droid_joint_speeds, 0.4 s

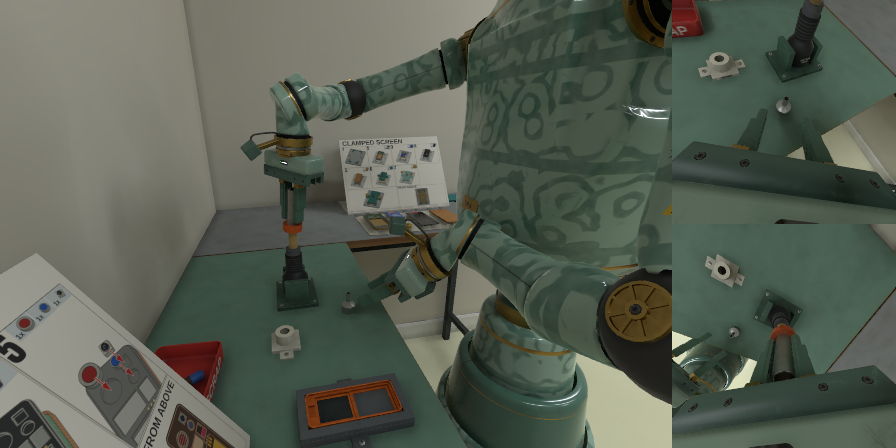R joints 77 19 -85 92 105 -113 -122, 470 -65 184, 9 -8 -99, 78 -62 12, 21. L joints 31 31 -92 117 -1 -78 -82, 326 19 52, 68 -36 -64, -46 -89 0, 46. Torso joints 408. Base. Camera 400 539 374, -2 -94 -33, -100 3 -2

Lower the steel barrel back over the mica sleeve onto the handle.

[-0.04, 0.03, 0.10, -0.13, 0.14, 0.06, -0.22, 0.90, 0.00, 0.00, 0.00, 0.00, 0.00, 0.00, 0.00, 0.58, 0.000, 0.000, 0.000, 0.000]
